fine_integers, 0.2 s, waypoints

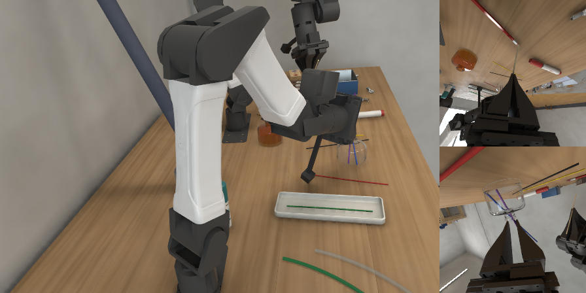R 343 75 871, 55 77 -33, -80 60 6, 15. L 271 340 916, 14 -39 -91, 94 34 0, 2. Camera 213 -719 1276, -18 87 -46, 98 14 -13
34340,7462,87119,-8440,17733,6760,1472,27107,34028,91573,15860,22697,-3516,170

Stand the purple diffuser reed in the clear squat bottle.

34340,7464,87121,-8422,17719,6759,1454,27092,34012,91555,15878,22688,-3511,0
